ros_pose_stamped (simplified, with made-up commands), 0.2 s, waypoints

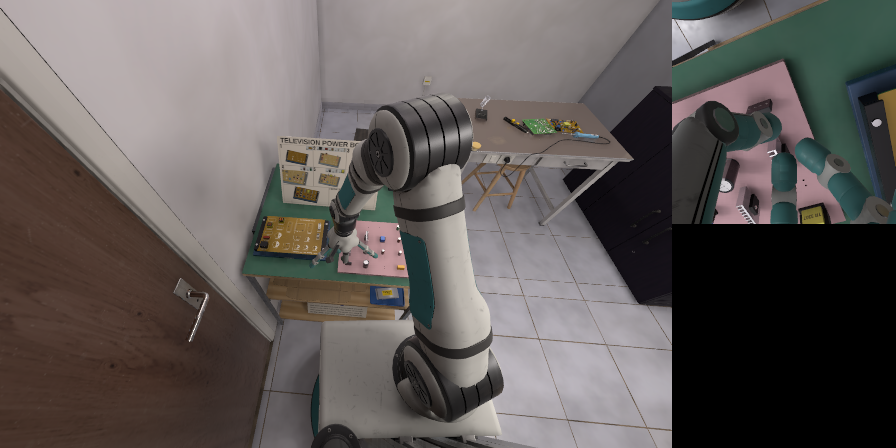R 455 156 93, -1 1 -100, 99 16 -1, 16, tips 0 -17 146, 112 -36 129, 10 13 146, -9 13 146, -111 -36 131. Base. Camera 14 187 897, 58 -1 -82, -2 -100 0
pose: {position: {x: 0.4551, y: 0.1560, z: 0.0926}, orientation: {x: -0.649, y: -0.761, z: 0.001, w: 0.005}}
gripper: {position: 0.0165}
thumb: {thumb_x: 0.0000, thumb_y: -0.0167, thumb_z: 0.1460}
index: {index_x: 0.1125, index_y: -0.0363, index_z: 0.1293}
middle: {middle_x: 0.0096, middle_y: 0.0127, middle_z: 0.1461}
ring: {ring_x: -0.0093, ring_y: 0.0131, ring_z: 0.1461}
little: {little_x: -0.1111, little_y: -0.0359, little_z: 0.1309}
base: {forward: 0.0000, left: 0.0000, turn_left: 0.000}

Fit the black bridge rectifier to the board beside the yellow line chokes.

pose: {position: {x: 0.4500, y: 0.1337, z: 0.0709}, orientation: {x: -0.726, y: -0.687, z: -0.013, w: 0.013}}
gripper: {position: 0.0179}
thumb: {thumb_x: 0.0000, thumb_y: -0.0174, thumb_z: 0.1464}
index: {index_x: 0.1131, index_y: -0.0364, index_z: 0.1287}
middle: {middle_x: 0.0099, middle_y: 0.0131, middle_z: 0.1461}
ring: {ring_x: -0.0092, ring_y: 0.0133, ring_z: 0.1459}
little: {little_x: -0.1130, little_y: -0.0365, little_z: 0.1297}
base: {forward: 0.0001, left: 0.0001, turn_left: 0.000}
